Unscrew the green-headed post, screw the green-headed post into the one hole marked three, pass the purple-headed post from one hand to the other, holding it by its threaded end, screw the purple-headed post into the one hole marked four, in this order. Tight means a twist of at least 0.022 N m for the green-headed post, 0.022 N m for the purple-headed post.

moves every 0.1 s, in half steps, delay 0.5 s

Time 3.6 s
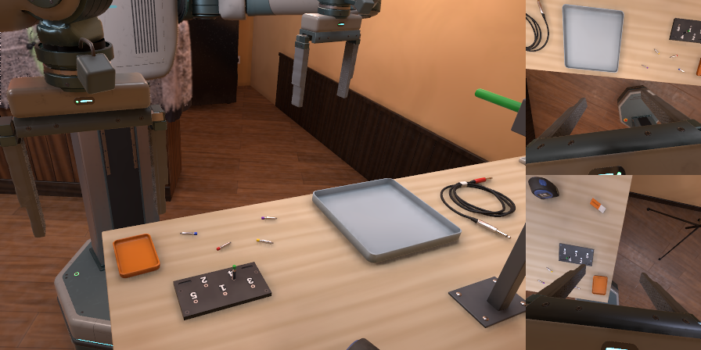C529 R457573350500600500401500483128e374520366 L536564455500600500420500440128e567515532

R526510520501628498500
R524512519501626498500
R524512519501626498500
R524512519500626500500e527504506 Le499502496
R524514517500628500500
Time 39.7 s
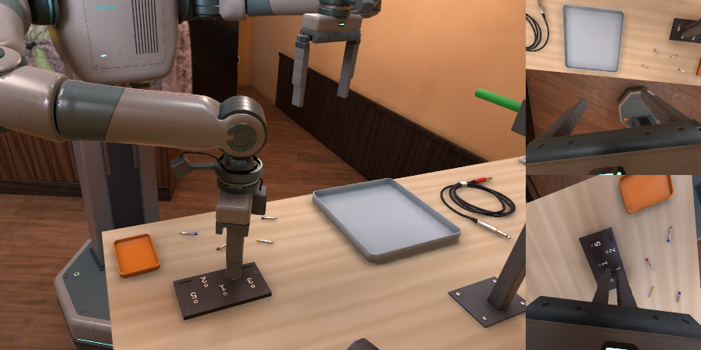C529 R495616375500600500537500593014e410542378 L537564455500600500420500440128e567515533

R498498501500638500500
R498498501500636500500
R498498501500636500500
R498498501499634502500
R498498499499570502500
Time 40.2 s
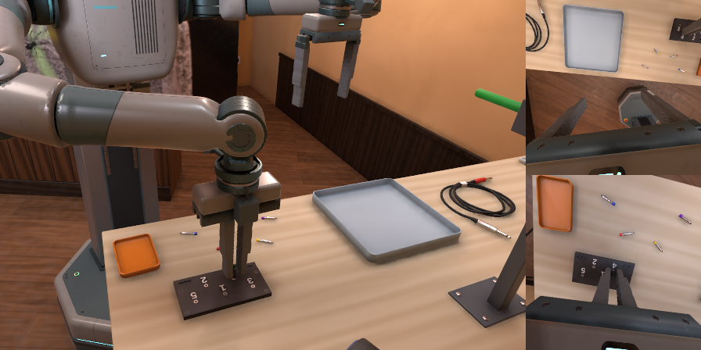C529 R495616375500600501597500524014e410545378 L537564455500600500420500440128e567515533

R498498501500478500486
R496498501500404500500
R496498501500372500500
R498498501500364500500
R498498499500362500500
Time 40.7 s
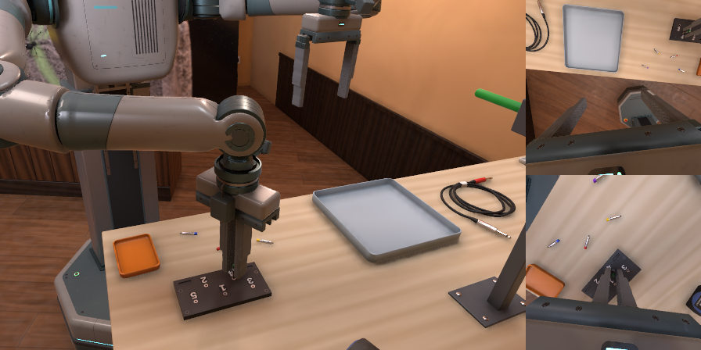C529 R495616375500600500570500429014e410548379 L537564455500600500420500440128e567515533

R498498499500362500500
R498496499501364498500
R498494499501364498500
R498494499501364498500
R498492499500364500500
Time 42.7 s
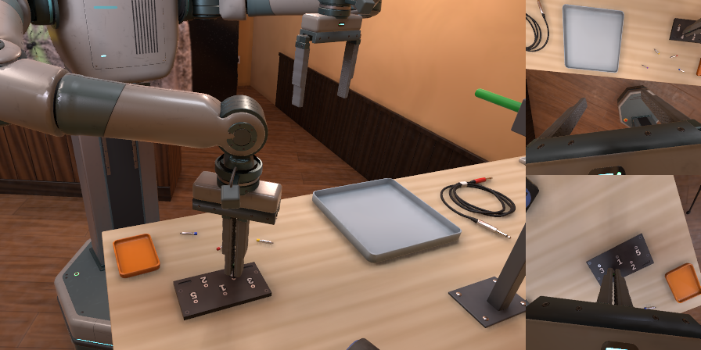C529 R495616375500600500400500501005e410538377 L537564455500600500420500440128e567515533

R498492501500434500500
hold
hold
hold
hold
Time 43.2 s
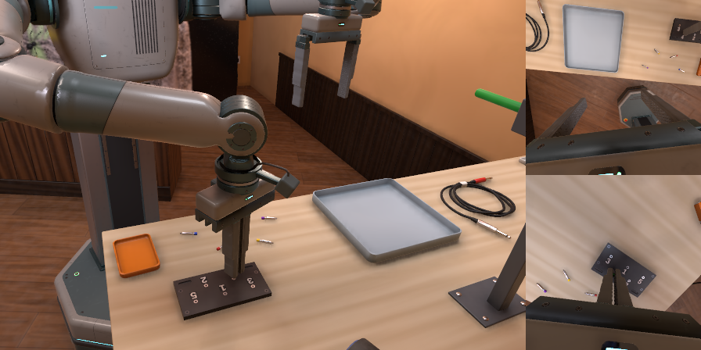C529 R495616375500600500450500413005e410537377 L537564455500600500420500440128e567515533

R498498501
hold
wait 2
R498496501500546500510
R498494501500594500509
R496494501500628500500
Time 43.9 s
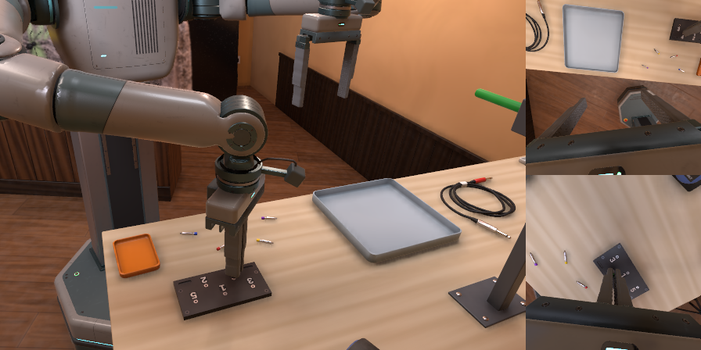C529 R495616375500600500467500406005e411536377 L537564455500600500420500440128e567515533

R496498501500636500500
R496500501500636500500
R498500501501636498500
R498500501501636498500
R496500499500636500500
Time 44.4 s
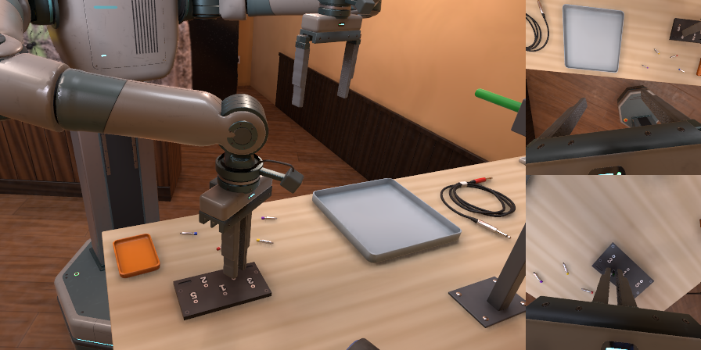C529 R495616375500600500429500429014e411537377 L537564455500600500420500440128e567515533

R496498499500636500500
R498498501500636500500
R498498501500636500500
R498500501500636500500
R498500501500638500500
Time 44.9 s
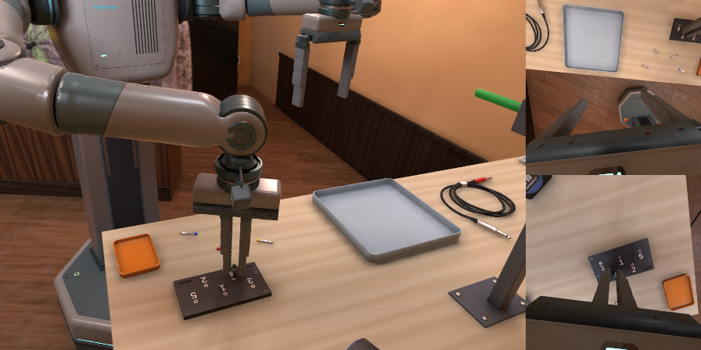C529 R495616375500600500404500527014e410539377 L537564455500600500420500440128e567515533

R498498501498638499500
R498496501498636499500
R498498501500636500500
R498498501500636500500
R498498499500636500500
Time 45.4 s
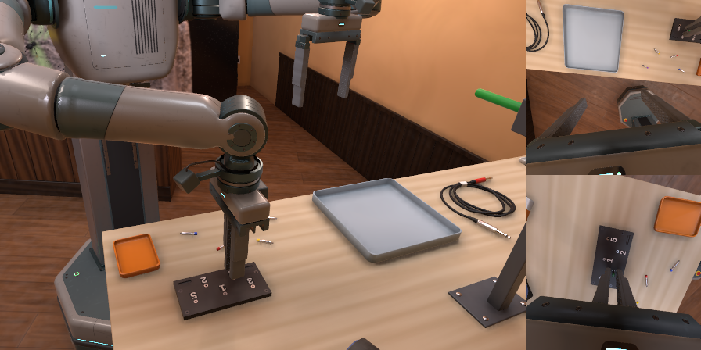C529 R495616375500600501476499597014e410541377 L537564455500600500420500440128e567515533

R498498499498636499500
R498498501500636500500
R496498501500636500500
R496498501500638500500
R498498499500638500500
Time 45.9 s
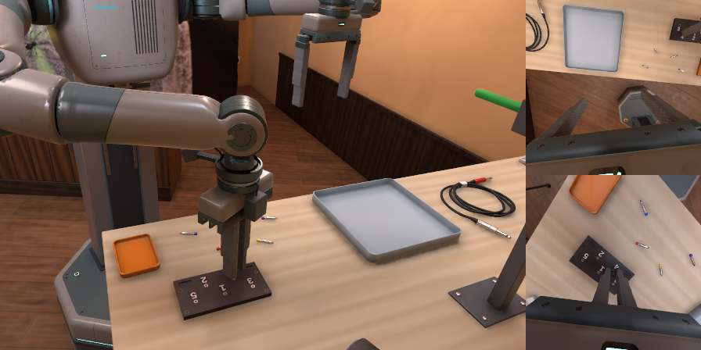C529 R495616375500600500580500560014e410543378 L537564455500600500420500440128e567515533

R498498501500636500500
R498498501500630500500
R498498501500560500500
R498498501500470500486
R498498501500400500500
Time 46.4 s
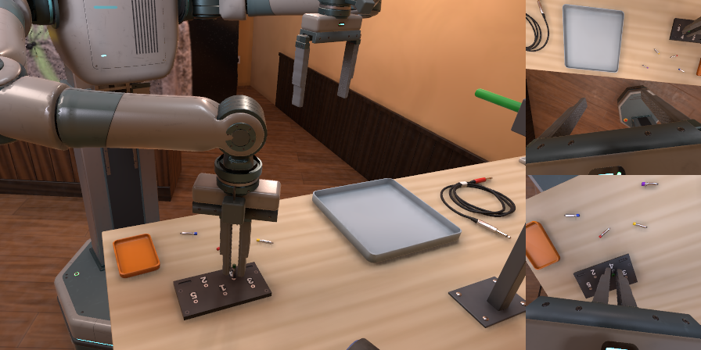C529 R495616375500600501591500459014e410546378 L537564455500600500420500440128e567515533

R498498501500370500500
R498498501498364499500
R498498499498362499500
R498496499500364500500
R498496499500364500500
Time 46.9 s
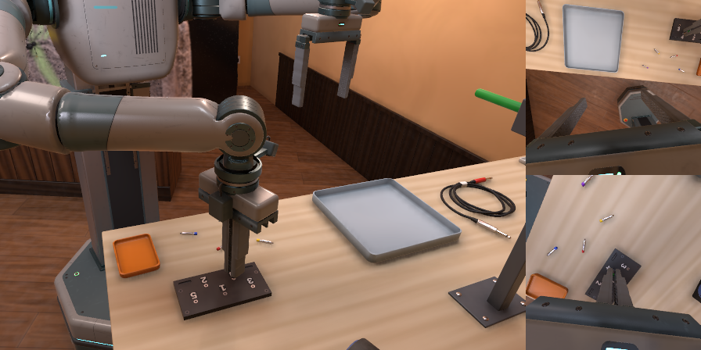C529 R495616375500600501585500447005e410547379 L537564455500600500420500440128e567515533

R498494499501364498500
R498494499501364498500
R498492499501364498500
R498492501500362500500
R498492501501362498500
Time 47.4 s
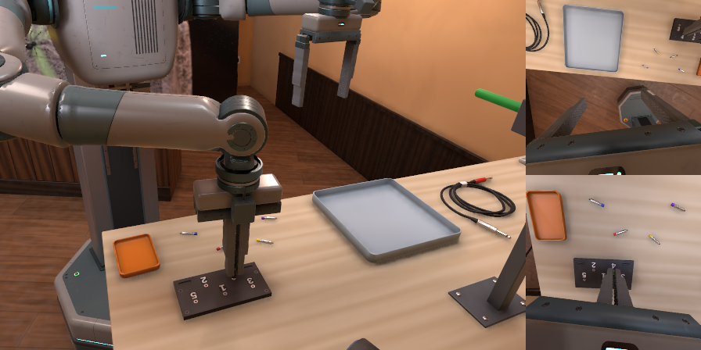C529 R495616375499600500588501548005e410544378 L537564455500600500420500440128e567515533

R498492501500364500500
R498492501501364498500
R498492501500364500500
R498492501500364500500
R498492501500364500500
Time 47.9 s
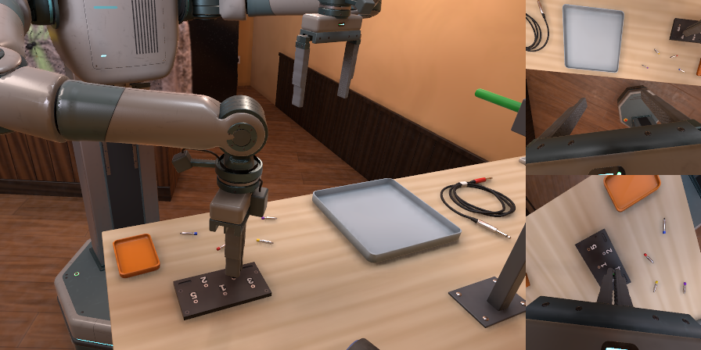C529 R495616375500600500490500599005e410541377 L537564455500600500420500440128e567515533

R498492501500364500500
R498492501500364500500
R498492501500362500500
R498492501502362501500
R498492501500364500500
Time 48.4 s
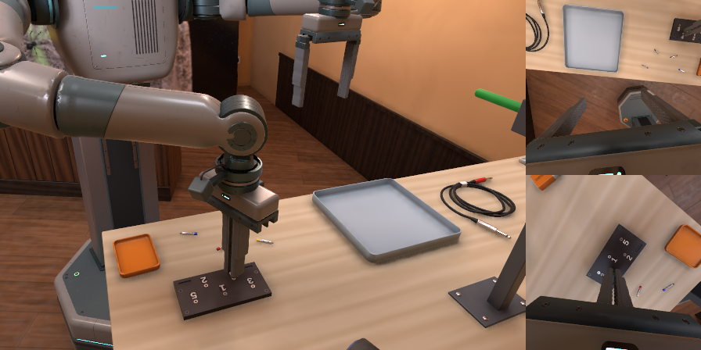C529 R495616375500600500413500550005e410539377 L537564455500600500420500440128e567515533

R498492501500364500500
R498492501500364500500
R498492501500392500500
R498492501500438500500
hold
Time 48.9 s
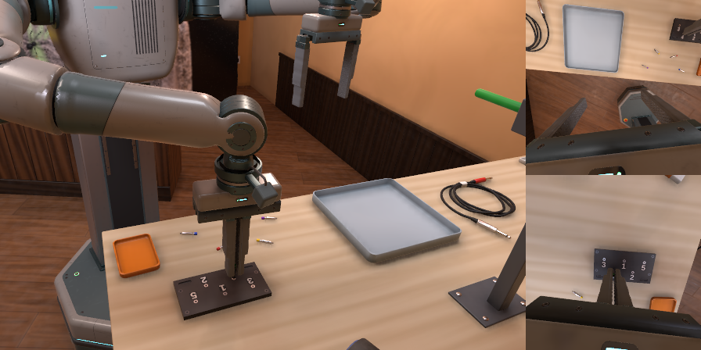C529 R495616375500600500414500448005e410537377 L537564455500600500420500440128e567515533

hold
hold
R498498501
hold
hold
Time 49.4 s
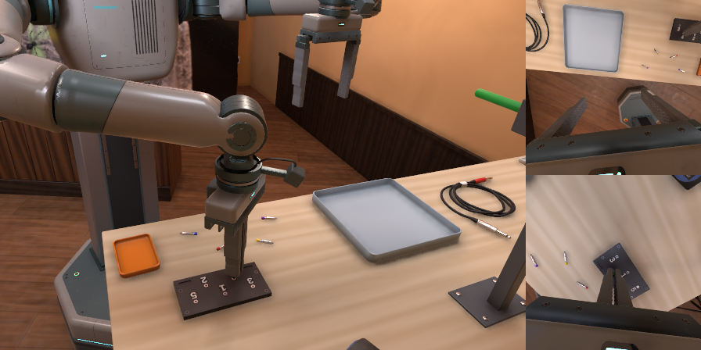C529 R495616375500600500467500406005e410536377 L537564455500600500420500440128e567515533

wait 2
R498496501500544500510
R498494501500590500509
R496494501500624500500
R496498501500632500500
R496500501500636500500
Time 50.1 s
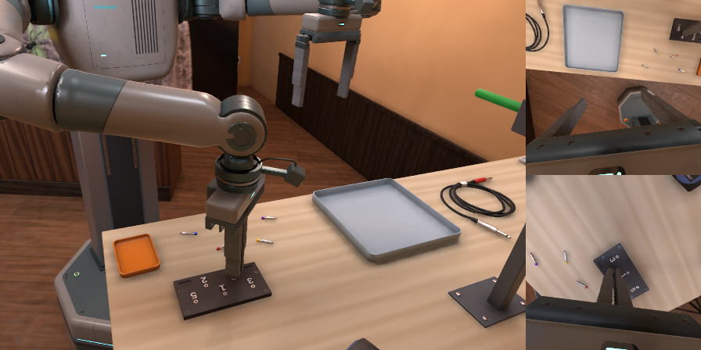C529 R495616375500600500467500406005e411537377 L537564455500600500420500440128e567515533

R498500501500636500500
R498500501500636500500
R498498499500636500500
R498498499500636500500
R498498501498638499500
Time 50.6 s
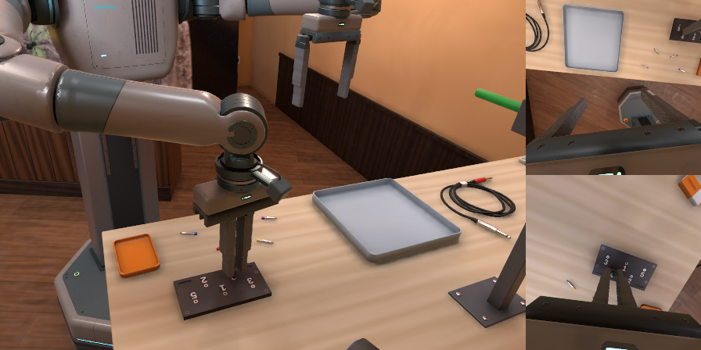C529 R495616375500600500407500462014e411537377 L537564455500600500420500440128e567515533

R498500501498638499500
R498500501500636500500
R496498501501636498500
R496498501501636498500
R496498501498636499500
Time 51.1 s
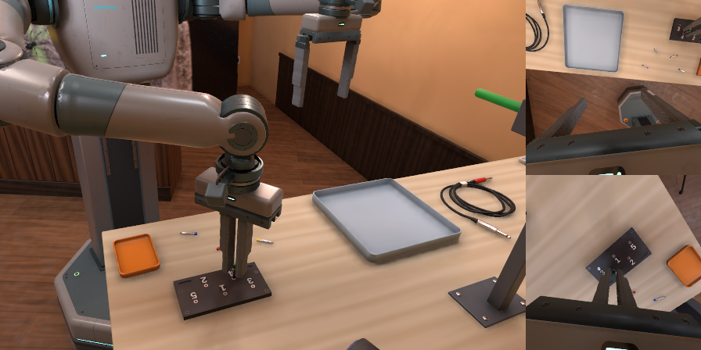C529 R495616375499600500429500571014e411539377 L537564455500600500420500440128e567515533

R498498501500636500500
R499498502500636500500
R498498499500636500500
R498498499500636500500
R496498499500638500500
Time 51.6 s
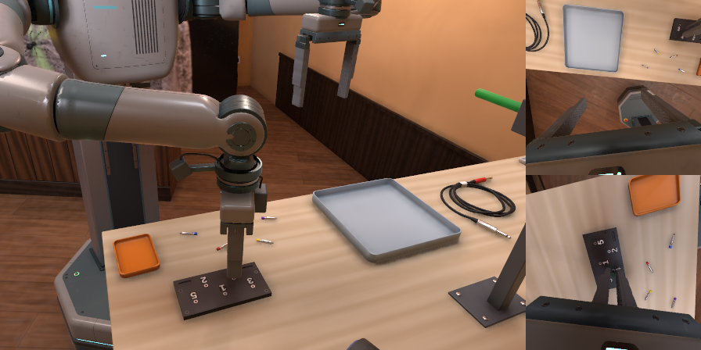C529 R495616375500600500527500596014e410542377 L537564455500600500420500440128e567515533

R498498501500638500500
R498498501500636500500
R498498501500636500500
R498498501500636500500
R496498501499634502500
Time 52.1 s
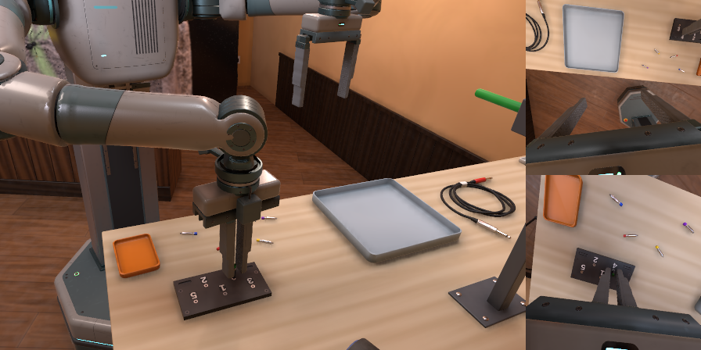C529 R495616375500600501594500534014e410544378 L537564455500600500420500440128e567515533

R498498499500570500500
R498498501500478500486
R498498501500404500500
R498498501500372500500
R498498501500364500500
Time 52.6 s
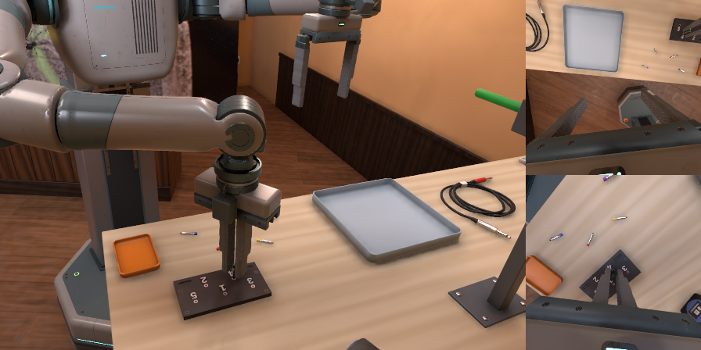C529 R495616375500600500570500429014e410547379 L537564455500600500420500440128e567515533

R498498501500364500500
R498496501500364500500
R498496501500364500500
R498494499501362498500
R498494499501362498500
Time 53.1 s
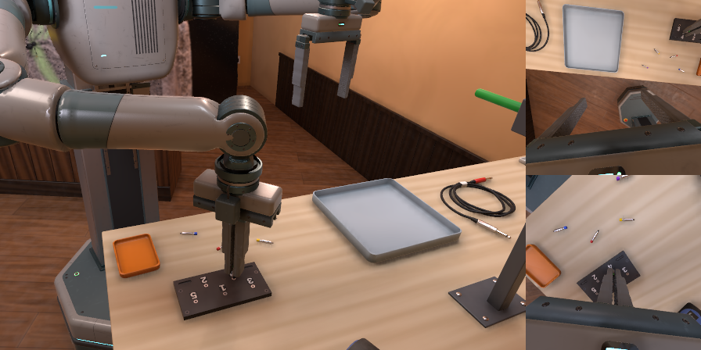C529 R495616375500600500599500485005e410546378 L537564455500600500420500440128e567515533

R498492499501364498500
R498492501500364500500
R498492501500364500500
R498496501500364500500
R498498499500364500500
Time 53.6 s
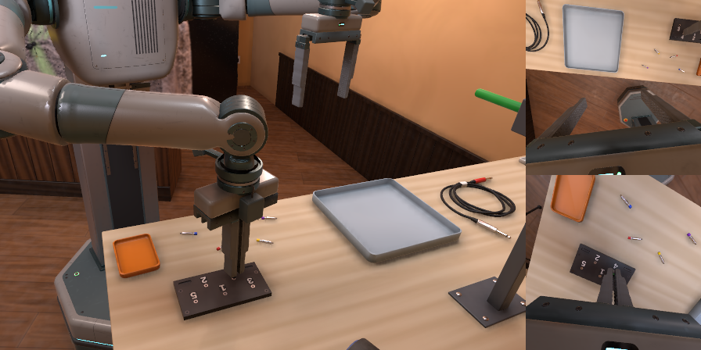C529 R495616375500600500561500579005e410543378 L537564455500600500420500440128e567515533

R496500499500364500500
R496498501500364500500
R496498501500362500500
R498498501500362500500
R498498499502364501500
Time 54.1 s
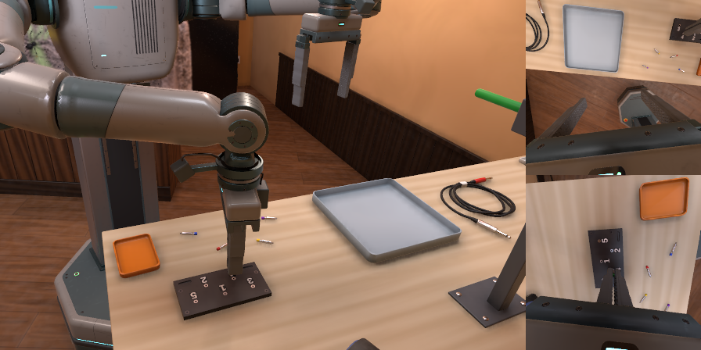C529 R495615375500600500462500592005e411540377 L537564455500600500420500440128e567515533

R498498499502364501500
R498498499500364500500
R498498501500364500500
R498498501500364500500
R498498501500364500500
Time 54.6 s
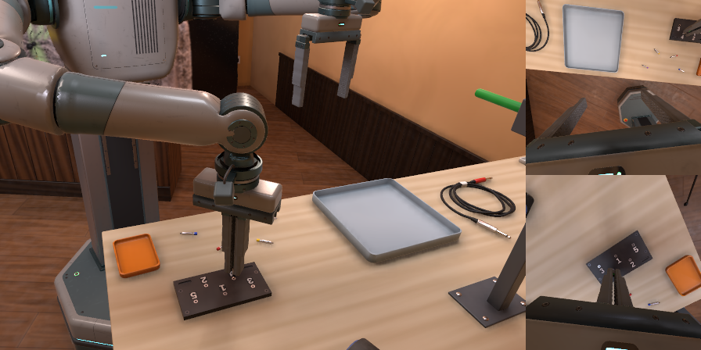C529 R495616375500600500401500511005e410538377 L537564455500600500420500440128e567515533

R498498501500388500500
R498498501500434500500
R496498501500474500500
hold
hold
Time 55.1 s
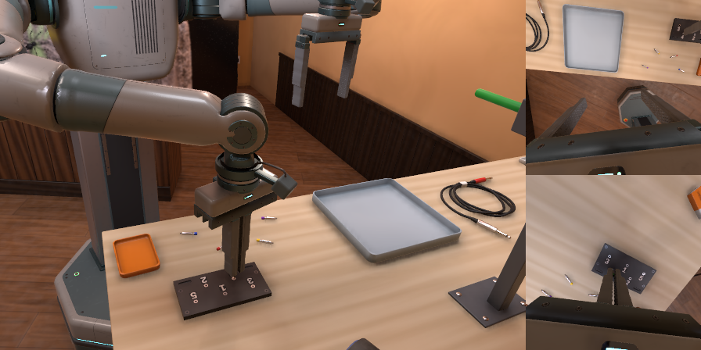C529 R495616375500600500450500414005e411537377 L537564455500600500420500440128e567515533

hold
R502486499
R510474494500506500500
R527468487501518498500
R541474480501530498500
R543488481500532500500
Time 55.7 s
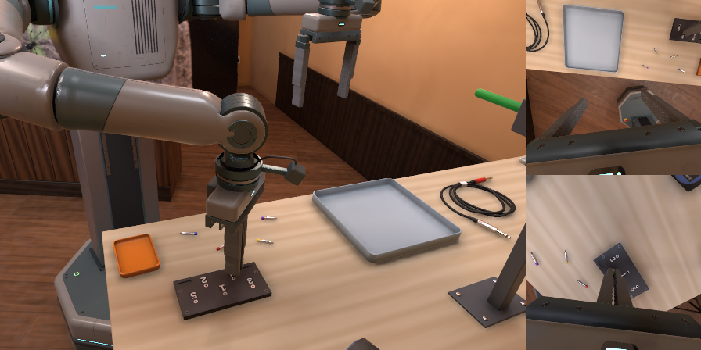C529 R495616375500600500467500406005e411536377 L537564455500600500420500440128e567515533

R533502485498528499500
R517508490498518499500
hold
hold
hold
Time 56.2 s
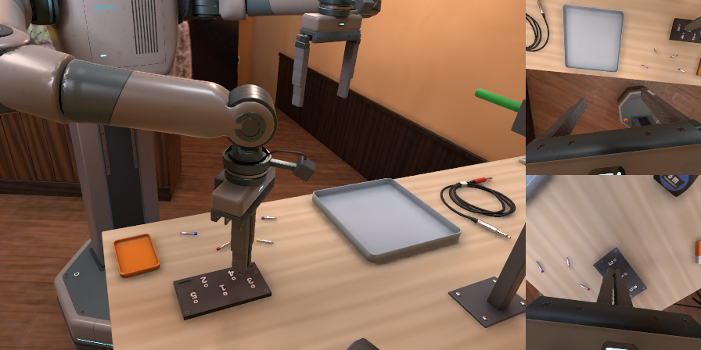C529 R501611372500600501456501410005e417534380 L537564455500600500420500440128e567515533

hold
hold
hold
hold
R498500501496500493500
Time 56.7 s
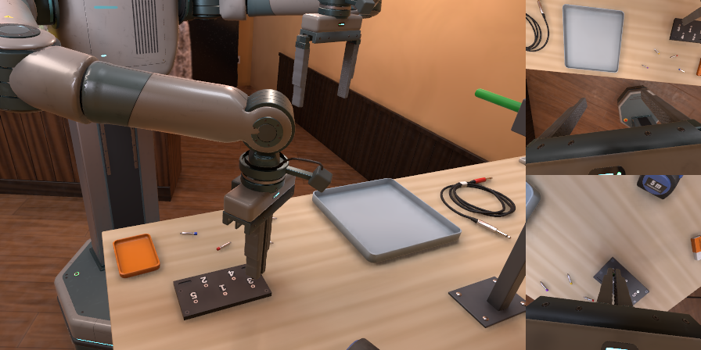C529 R504612370500600500447500415005e420535382 L537564455500600500420500440128e567515532

R496504501490500485500
R496506501487500480500
R495504503489500480500
R497502503494500486500
hold
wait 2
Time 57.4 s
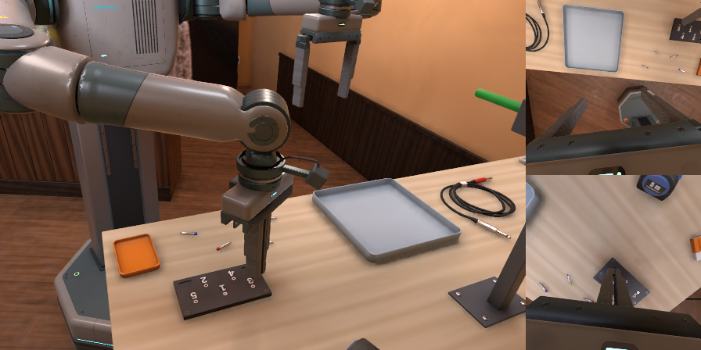C529 R504613370507600495447499415005e414535379 L537564455500600500420500440128e567515533

hold
hold
hold
hold
R498502499
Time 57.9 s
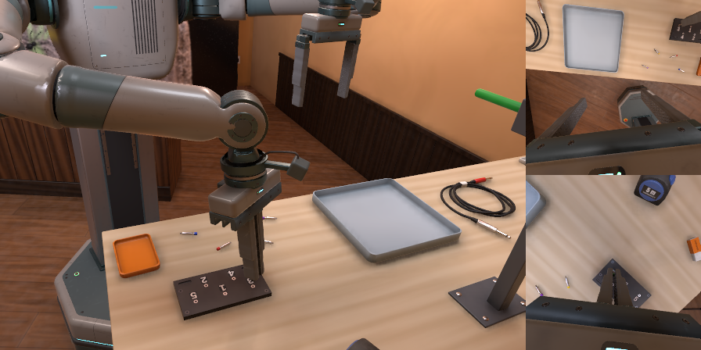C529 R504614371513599492447500415005e410536377 L537564455500600500420500440128e567515533

R498506499
R498510501
R498510501
R498510501
R498508501
R498506501
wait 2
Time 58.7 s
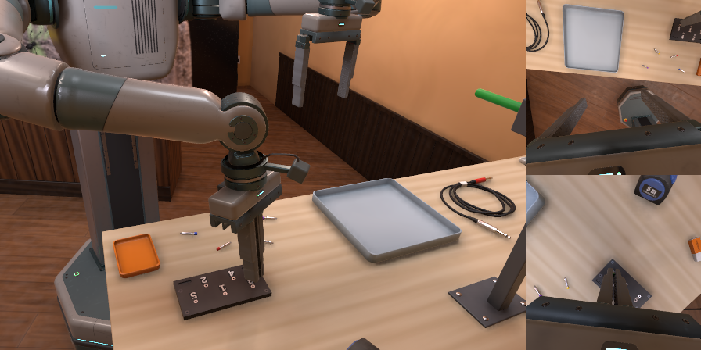C529 R504615371513599492447500415005e411537377 L537564455500600500420500440128e567515533

R498502499500542500500e508516509
R496502499500586500500
R496502499500620500500
R496502501498630499500
R496502501499634498500
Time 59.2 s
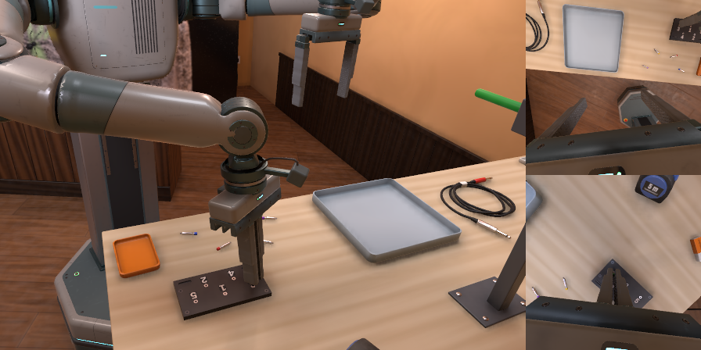C529 R504616371513599492447500415005e411537377 L537564455500600500420500440128e567515533

R498502501499636498500
R498502501501640498500
R498502501500640500500
R498502501498640499500
R498502501498640499500
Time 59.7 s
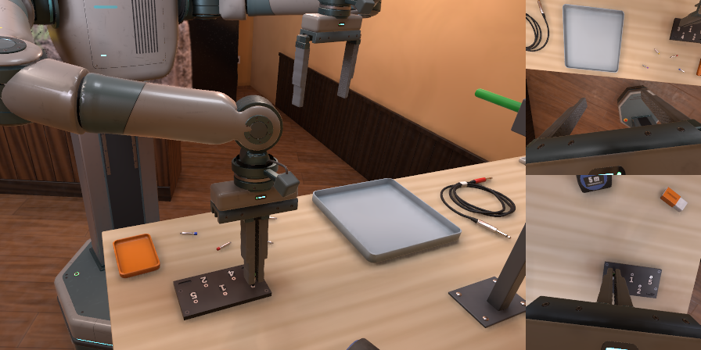C529 R504616370502599485402499482005e417539381 L537564455500600500420500440128e567515532

R498502501498640499500
R498502501498640499500
R498502501498640499500
R498502501498640499500
R498502501498640499500
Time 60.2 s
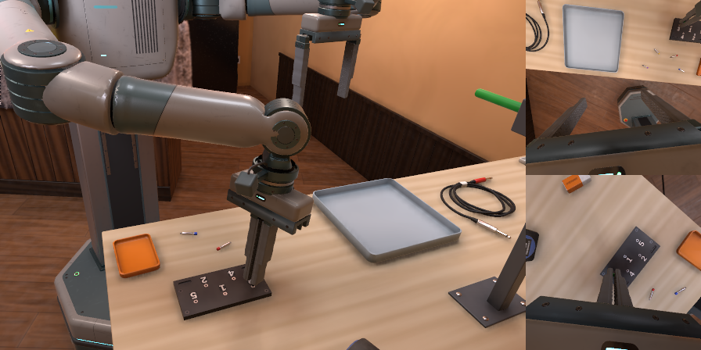C529 R504616371486599493446499584005e428541388 L537564455500600500420500440128e567515532

R498502501498640499500e493518496
R499502502498638499500
R499500502498634499500
R499498502500630500500
R500498500500628500500
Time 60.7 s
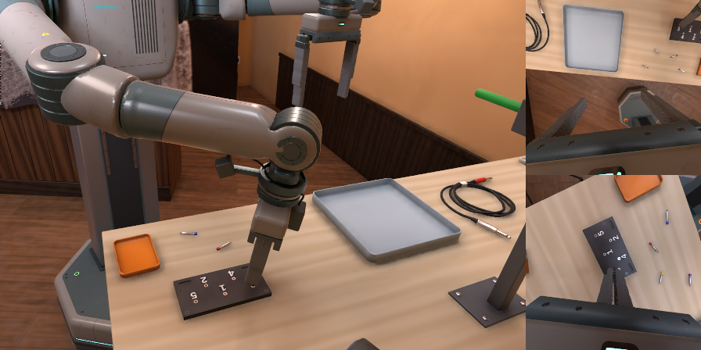C529 R503616371487599508548499588005e431543391 L537564456500600500420500440128e567515532

R500496500500626500500e460528480
R500496500500626500500
R498494499500624500500
R498492499501622498500
R498492499501620498500e470542496
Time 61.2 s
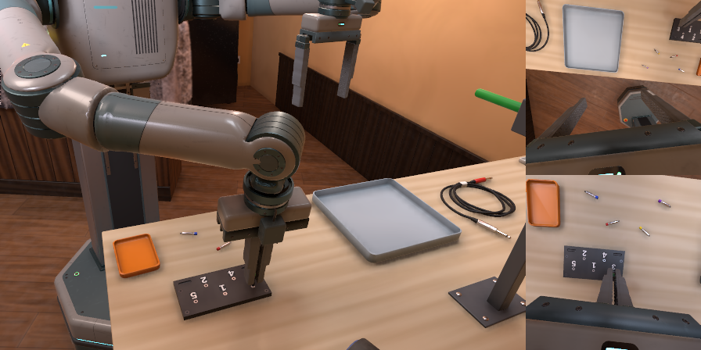C529 R504616371498599515599500515005e423547386 L537564455500600500420500440128e567515532

R498490499502592499500e484542506
R498490499502552501500e500522508
Re505504505
hold
L498498501
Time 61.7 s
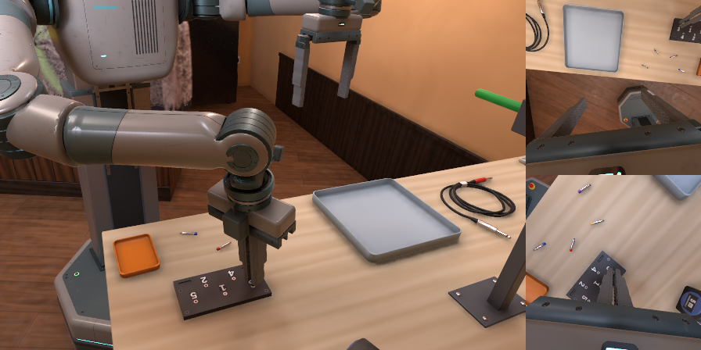C529 R504616371511599510569499428005e413554382 L537564455500600500420500440128e567515533

R496498501
hold
hold
hold
hold
R498498501
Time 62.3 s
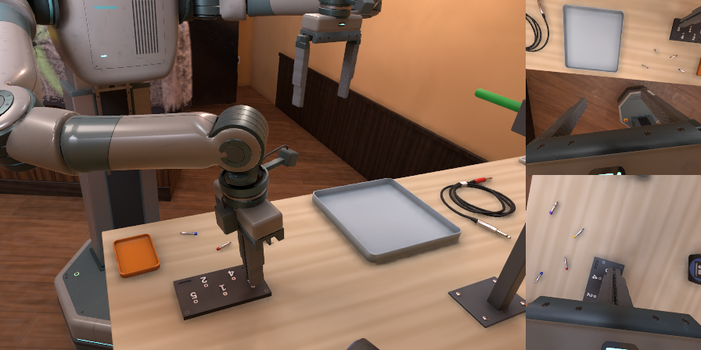C529 R504616371513599508551500414005e412558383 L537564455500600500420500440128e567515533

hold
hold
hold
R498498501500500500513
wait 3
R496498501498500501500
R496496499493500509500
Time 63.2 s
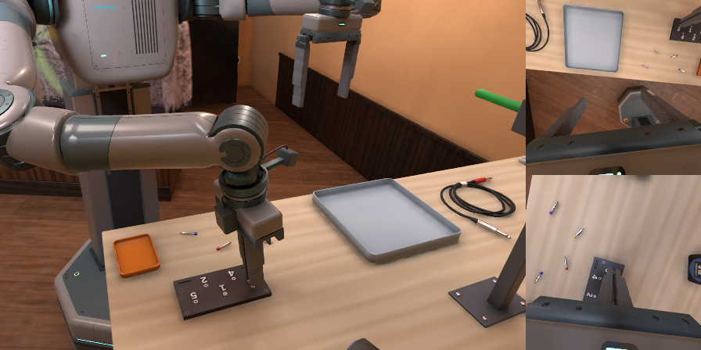C529 R504616371513599508551500414017e412558383 L537564455500600500420500440128e567515533

R496494499492500514500
R498496499488500520500
R496500501489500518500
hold
R496498499496500505500
hold
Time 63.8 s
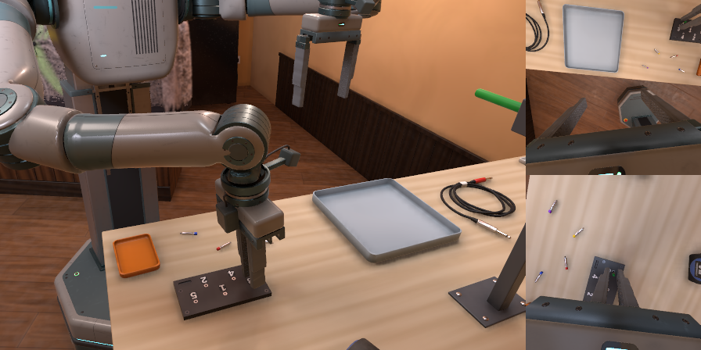C529 R504616371508600505551500414018e415556384 L537564455500600500420500440128e567515533

hold
hold
R498498501500452500496
R498498501500404500500
R496498501500372500500
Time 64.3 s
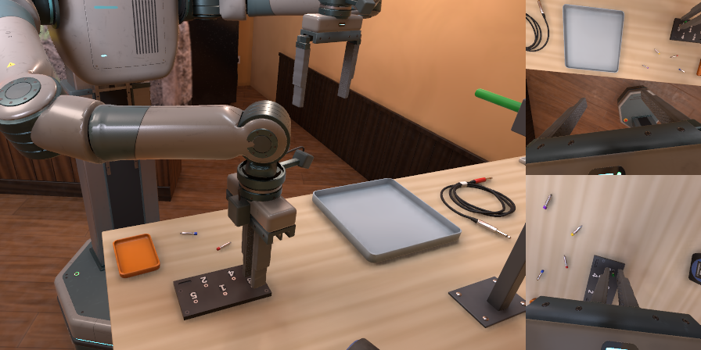C529 R504616371500600500551500414018e420554386 L537564455500600500420500440128e567515532

R496498501500364500500
R498496501501362498500
R498496501501362498500
R497498503500362500500
R498498501500362500500
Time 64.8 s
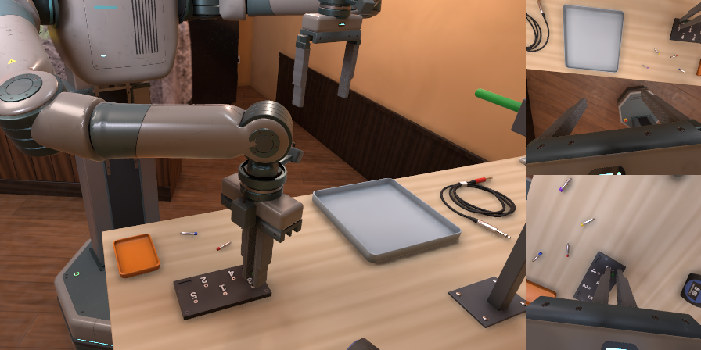C529 R504616371500600500584500446014e420552385 L537564455500600500420500440128e567515533

R498498501500362500500
R498498501500362500500
R498498501500362500500
R498496501502362501500
R496496501502362501500
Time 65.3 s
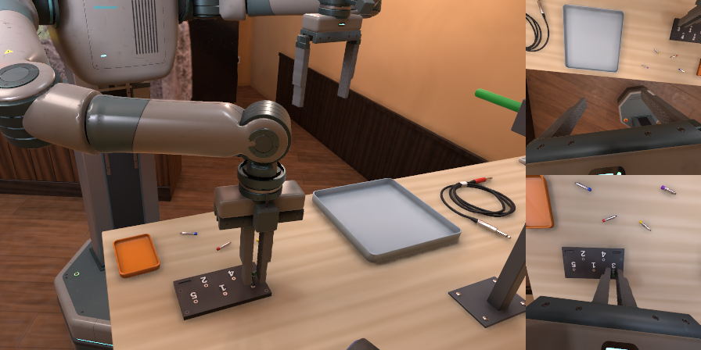C529 R504616371500600500588500547014e419548384 L537564455500600500420500440128e567515533

R496498501502362501500
R498498499501362498500
R498498499501362498500
R498496499500362500500
R496498501500362500500
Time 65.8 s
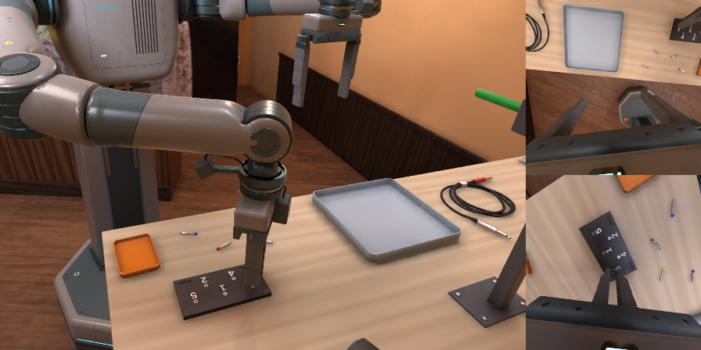C529 R504616371499600500500500600014e420544383 L537564455500600500420500440128e567515533

R498498501500364500500
R498498501500364500500
R498498501500362500500
R498498501500362500500
R496498501500362500500
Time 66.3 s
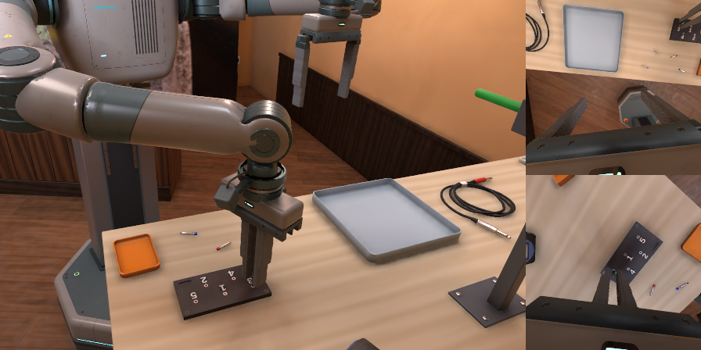C529 R504616371500600500412500548014e419542383 L537564455500600500420500440128e567515533

R496498501500378500500
R496498501500456500500e509508505
R498498501500546500486
R498498501500610500500
R498498499500632500500
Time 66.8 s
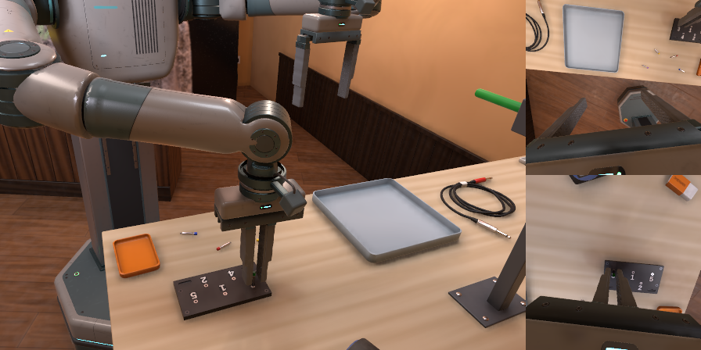C529 R504616371500600500415500447014e419540382 L537564455500600500420500440128e567515533

R498498501500636500500
R498498501500636500500
R498498501500636500500
R498498501500636500500
R498500501500636500500
